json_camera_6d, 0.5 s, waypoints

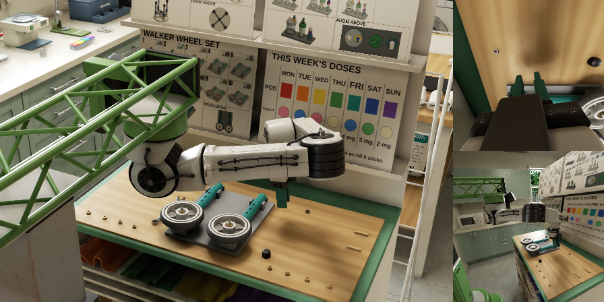R 166 145 1786, 10 87 48, -29 49 -83, 25. Base. Camera 1059, 1 -88 -47
{"arm": {"position": [0.166, 0.145, 1.786], "rotation": [0.952, 0.055, -0.301, -0.289, 0.485, -0.825], "gripper": 0.025}, "base": [0.000, 0.000, 0.000]}

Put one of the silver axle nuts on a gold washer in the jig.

{"arm": {"position": [0.248, 0.149, 1.853], "rotation": [0.976, -0.213, 0.050, 0.147, 0.467, -0.872], "gripper": 0.025}, "base": [0.000, 0.000, 0.000]}
